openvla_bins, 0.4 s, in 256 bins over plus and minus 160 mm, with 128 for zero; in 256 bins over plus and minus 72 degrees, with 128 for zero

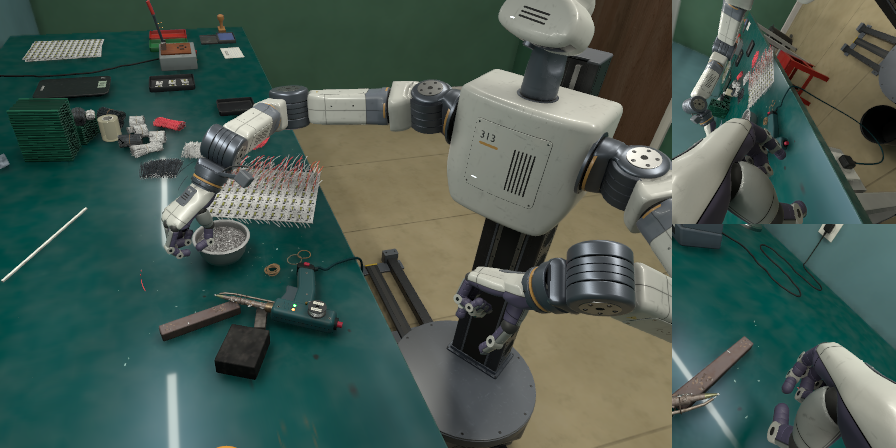R -284 61 996, 0 87 49, -76 32 -56, 5, tips 18 31 106, 19 59 107, 7 43 74, -10 40 66, -21 39 59. L 206 155 750, -38 79 48, 31 60 -74, 35, tips 15 -13 124, 15 -81 125, 6 -44 74, -10 -40 66, -22 -39 60. Base. Camera 1578, 4 -80 -59

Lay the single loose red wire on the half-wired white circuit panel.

65 125 154 135 123 129 11 128 126 130 127 133 130 128 128 129 128 128 129 128 128 129 128 128 128 128 128 128 91 128 128 128 128 128 128 128 128 128 128 128 128 128 128 128 128 128 128
